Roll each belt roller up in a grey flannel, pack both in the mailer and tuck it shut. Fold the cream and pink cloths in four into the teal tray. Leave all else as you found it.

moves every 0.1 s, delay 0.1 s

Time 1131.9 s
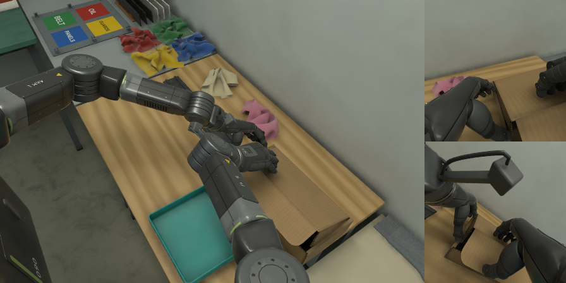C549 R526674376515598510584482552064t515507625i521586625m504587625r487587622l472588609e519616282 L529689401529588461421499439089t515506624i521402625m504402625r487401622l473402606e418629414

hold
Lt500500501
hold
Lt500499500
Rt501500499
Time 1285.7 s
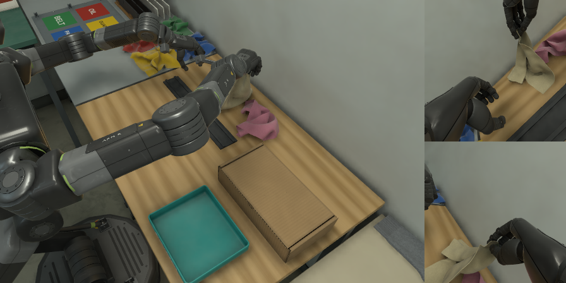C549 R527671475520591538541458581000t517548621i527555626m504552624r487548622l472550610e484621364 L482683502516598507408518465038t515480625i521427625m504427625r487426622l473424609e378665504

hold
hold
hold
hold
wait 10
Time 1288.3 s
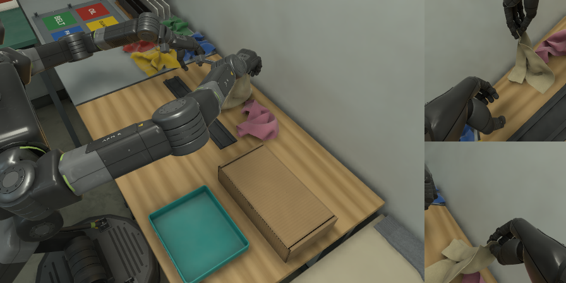C549 R527671475520591538541458581000t517548621i527555626m504552624r487548622l472550610e484621364 L482683502516598507408518465038t515480625i521427625m504427625r487426622l473424609e378665504

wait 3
L503501495500503500500t500499500i500501500m500501500r500501500l500501500
L506503491499508501500t500498500i500502500r500502500l500502500
L510506486499512503500t500495499i500501500
L512508484500514503500t500498500i500501500m500502500r500502500
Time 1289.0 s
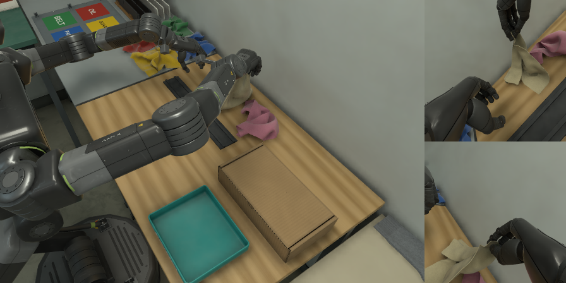C549 R527671475520591538541458581000t517548621i527555626m504552624r487548622l472550610e484621364 L484685499515599504405516474035t515478625i521428625m504428625r488428622l473426609e380665503

L514510481500516503500t500496499i500501500m500501500l500501500
L515510480499517503500t501493499i500503500m500502500r500502500l500502500
L515510480499517503500t500499500i501500500m500501500
L514511481500516503500t500497500i500502500m500502500l500502500
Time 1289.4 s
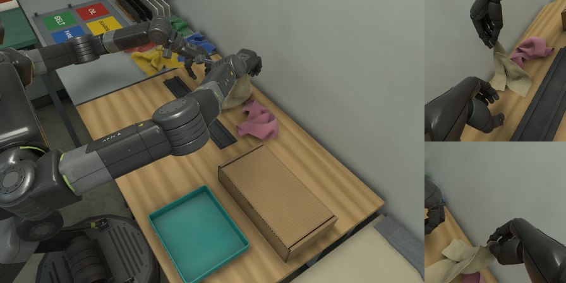C549 R527671475520591538541458581000t517548621i527555626m504552624r487548622l472550610e484621364 L490690491511599500401511497027t516472624i521430625m504430625r488430622l473427609e386666500

L513511483500515503500t499503501
L512511485500513503500t500499500r500501500l500501500
L510511487500512502500t500502500m500501500
L509512489500511502500t500501500i500501500l500501500
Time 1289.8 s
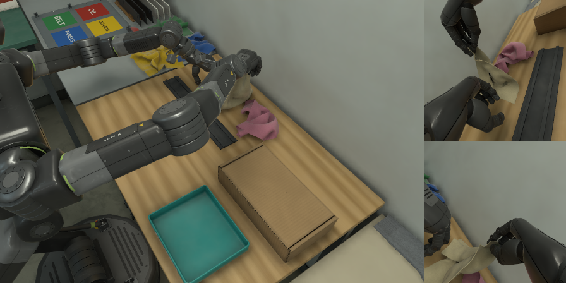C549 R527671475520591538541458581000t517548621i527555626m504552624r487548622l472550610e484620364 L496695485506600499402506517027t515473624i521431625m504431625r488431622l473428609e393666495

L508512491500510502500
L508513491501510502500m500501500r500501500
L507512492501509502500t500496500i500501500
L506512493501508501500t500499500l500501500
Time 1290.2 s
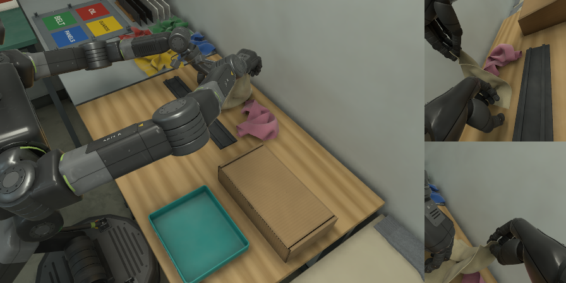C549 R527671475520591538541458581000t517548621i527555626m504552624r487548622l472550610e484620364 L499701481503600499405503531026t515474624i521432625m504432625r488432622l473429609e399666491

L505510495501505501500t500496499i500502500m500501500
L503509496500503501500t500502500i500500501
L501507498500502500500
L499506499i500499500
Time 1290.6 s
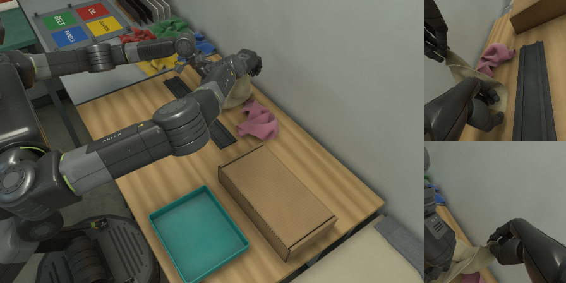C549 R527671475520591538541458581000t517548621i527555626m504552624r487548622l472550610e484620364 L501705480501600499407502537025t515473624i521433626m504433625r488432622l473430609e402667488

L499504500
L499503500
hold
hold
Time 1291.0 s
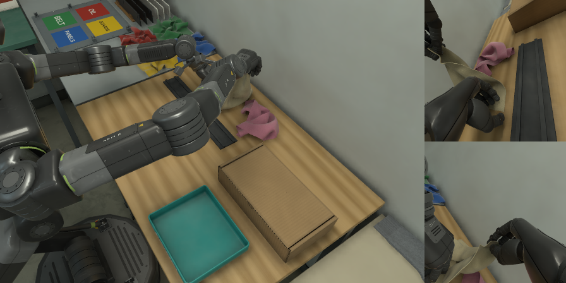C549 R527671475520591538541458581000t517548621i527555626m504552624r487548622l472550610e484620364 L501707480502600499407502537026t515474624i521432625m504433625r488432622l473430609e402668488

hold
hold
hold
L498499500
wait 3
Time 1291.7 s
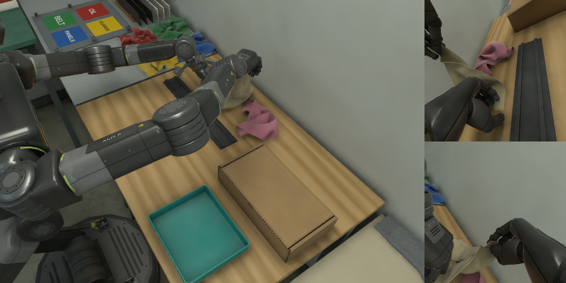C549 R527671475520591538541458581000t517548621i527555626m504552624r487548622l472550610e484620364 L501707480502600499407502537026t515474624i521432625m504433625r488432622l473430609e401668488

hold
hold
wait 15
L499500499
L499503499
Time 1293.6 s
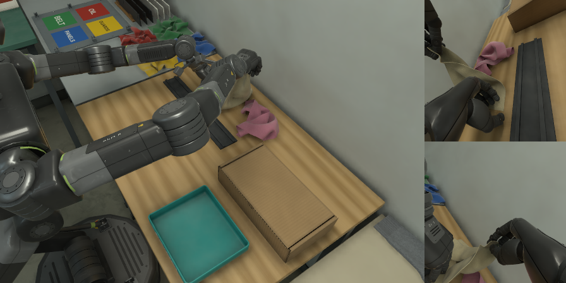C549 R527671475520591538541458581000t517548621i527555626m504552624r487548622l472550610e484620364 L501707480502600499407502537026t515474624i521432625m504433625r488432622l473430609e401668488

L499504499
L499503500
R499499499 L499504500m500499500
hold
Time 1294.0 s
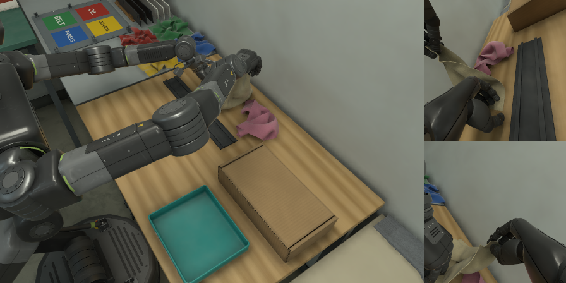C549 R527671475520591538541458581000t517548621i527555626m504552624r487548622l472550610e484621364 L501708480502600499407502537026t515474624i521432625m504433625r488432622l473430609e402668488

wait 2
Li500501500
hold
Lt499499501
hold
Li501500500
